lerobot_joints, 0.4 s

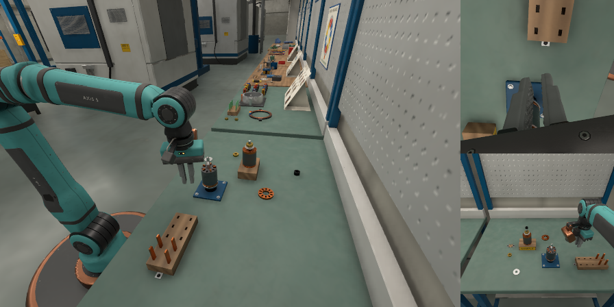R joints -16 -14 112 1 82 -104, 491 129 167, -1 2 -100, -87 -50 0, 12. Camera 829 -254 555, -38 76 -52, 90 43 -3
{"j1.pos": -16.0, "j2.pos": -14.0, "j3.pos": 112.5, "j4.pos": 1.4, "j5.pos": 81.9, "j6.pos": -104.0, "grip.pos": 11}

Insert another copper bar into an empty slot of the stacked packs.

{"j1.pos": -1.2, "j2.pos": -12.8, "j3.pos": 115.1, "j4.pos": 0.3, "j5.pos": 77.6, "j6.pos": -104.9, "grip.pos": 11}
